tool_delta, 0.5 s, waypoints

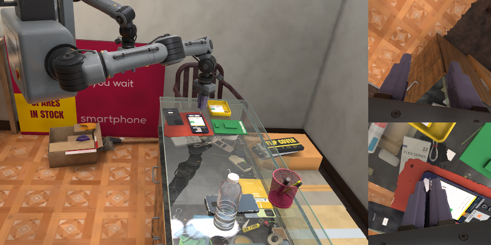R 148 704 1387, 0 100 0, 72 0 -69, 9. L -235 662 1650, 0 100 0, 83 0 56, 50. Base. Camera 1723, 5 50 87, 100 -9 0

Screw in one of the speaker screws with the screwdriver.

R498502502500500637491 L500499500 B500500500
